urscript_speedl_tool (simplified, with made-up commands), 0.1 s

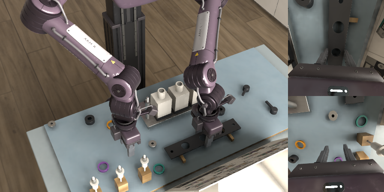R -60 1013 692, 0 100 0, 45 0 -90, 45. L 193 1046 751, 0 100 1, 44 1 -90, 47. Base. Camera 1933, 0 74 67, 100 1 0

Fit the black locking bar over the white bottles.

right: speedl(in_tool([0.000, 0.000, 0.000, 0.00, 0.00, 0.00]), a=5)
right: rq_move(152)
left: speedl(in_tool([0.004, -0.055, -0.127, 0.00, 0.00, 0.00]), a=5)
left: rq_move(171)
set_base([0.000, 0.000, 0.00])
